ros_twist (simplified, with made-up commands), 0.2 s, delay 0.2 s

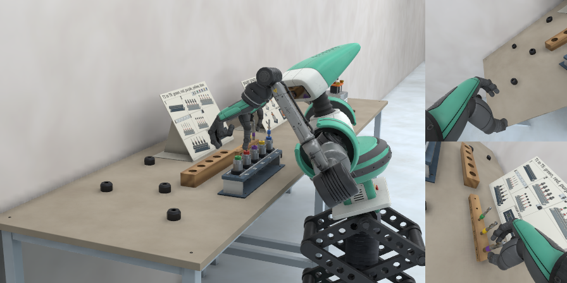R 436 -575 875, 0 -1 -100, 81 59 0, 26, tips 15 26 124, 24 67 126, 6 67 126, -10 40 66, -21 39 60. L 361 426 1059, 0 -1 -100, -100 9 0, 60, tips 15 -9 124, 24 -84 125, 7 -84 125, -10 -41 66, -22 -39 60. Base. Camera 86 2038 1473, 19 -95 -24, -98 -20 0

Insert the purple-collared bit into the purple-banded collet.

right_twist: {linear: {x: -0.001, y: 0.002, z: -0.016}, angular: {x: 0.00, y: 0.00, z: 0.00}}
right_gripper: {position: 0.009}
right_thumb: {thumb_x: 0.001, thumb_y: 0.017, thumb_z: 0.000}
right_index: {index_x: 0.002, index_y: -0.022, index_z: 0.000}
right_middle: {middle_x: 0.000, middle_y: -0.020, middle_z: 0.000}
right_ring: {ring_x: 0.000, ring_y: 0.000, ring_z: 0.000}
right_little: {little_x: 0.000, little_y: 0.000, little_z: 0.000}
left_twist: {linear: {x: 0.000, y: 0.000, z: 0.000}, angular: {x: 0.00, y: 0.00, z: 0.00}}
left_gripper: {position: 0.060}
left_thumb: {thumb_x: 0.000, thumb_y: 0.000, thumb_z: 0.000}
left_index: {index_x: 0.000, index_y: 0.000, index_z: 0.000}
left_middle: {middle_x: 0.000, middle_y: 0.000, middle_z: 0.000}
left_ring: {ring_x: 0.000, ring_y: 0.000, ring_z: 0.000}
left_little: {little_x: 0.000, little_y: 0.000, little_z: 0.000}
cmd_vel: {linear: {x: 0.000, y: 0.000}, angular: {z: 0.00}}
